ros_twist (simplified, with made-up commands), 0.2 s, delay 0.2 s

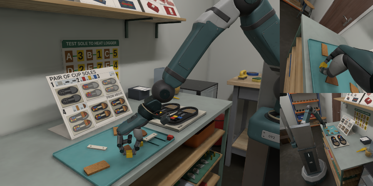R 438 -390 52, -3 -3 -100, 72 -69 0, 7, tips 15 31 124, 15 62 125, 6 44 66. Base. Camera 889 52 422, -73 -64 -25, -66 75 0

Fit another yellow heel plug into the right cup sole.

twist: {linear: {x: -0.262, y: -0.058, z: 0.004}, angular: {x: -0.01, y: -0.01, z: -0.48}}
gripper: {position: 0.000}
thumb: {thumb_x: 0.000, thumb_y: 0.000, thumb_z: 0.000}
index: {index_x: 0.000, index_y: 0.000, index_z: 0.000}
middle: {middle_x: 0.000, middle_y: 0.000, middle_z: 0.000}
cmd_vel: {linear: {x: 0.000, y: 0.000}, angular: {z: 0.00}}
